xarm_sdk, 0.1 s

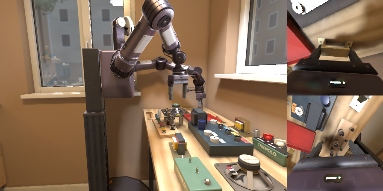R 367 -189 196, -1 0 -100, -90 -44 1, 90. L 667 132 47, 9 -6 -99, 51 86 0, 81. Base. Camera 84 -1007 338, 11 98 -15, 99 -12 -2
right.set_servo_cartesian([367.4, -189.3, 196.2, 179.7, 0.4, -64.0])
right.set_gripper_position(695)
left.set_servo_cartesian([666.7, 132.1, 47.4, -179.9, 6.1, 149.1])
left.set_gripper_position(627)
base.move(0.0, 0.0, 0.0)

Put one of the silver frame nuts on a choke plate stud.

right.set_servo_cartesian([367.7, -189.9, 195.5, 180.0, 0.1, -64.0])
right.set_gripper_position(664)
left.set_servo_cartesian([666.7, 132.0, 47.6, -179.9, 6.1, 149.1])
left.set_gripper_position(597)
